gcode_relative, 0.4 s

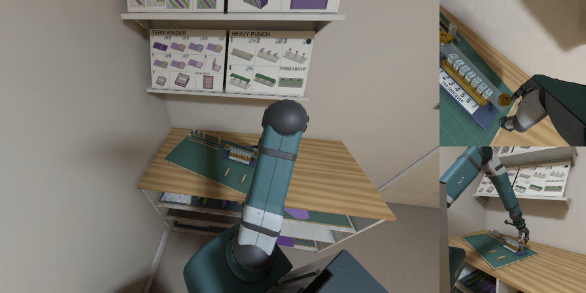R 438 -393 99, 0 1 -100, 67 -74 -1, 26, tips 15 19 124, 15 76 126, 6 44 74. Base. Head -30 43. Camera 12 131 770, 63 -36 -69, -50 -87 0

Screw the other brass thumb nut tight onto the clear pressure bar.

G91 G1 X14.6 Y4.0 Z-1.4 A-0.1 B-0.2 C1.3 S24.6
M100 (index) -0.3 -1.1 0.1
